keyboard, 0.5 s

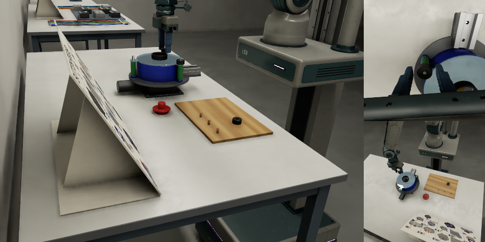R -50 298 1279, 0 100 1, 51 1 -86, 41. Base. Camera 431, 2 42 91, 100 -4 0

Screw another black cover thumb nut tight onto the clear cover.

> q17 x35
